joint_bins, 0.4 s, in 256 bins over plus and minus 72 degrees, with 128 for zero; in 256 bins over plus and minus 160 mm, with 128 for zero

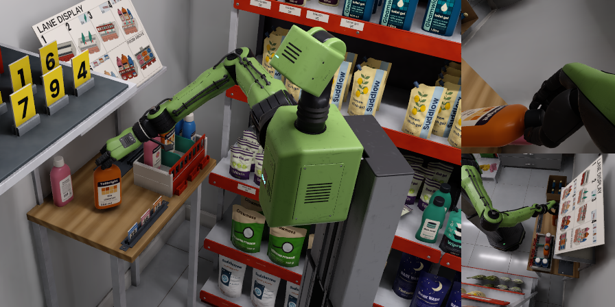R joints -33 85 102 -7 34, 487 -479 1057, 50 -40 -76, 73 67 13, 26, tips 16 23 125, 24 63 126, 6 64 125, -11 43 56. Torso joints 852. Base. Camera 462 973 2125, -20 -79 -58, -98 19 7

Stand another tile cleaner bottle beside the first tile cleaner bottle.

124 135 108 174 121 28 128 128 128 128 128 128 128 128 128 128 128 128 128 128 128 128
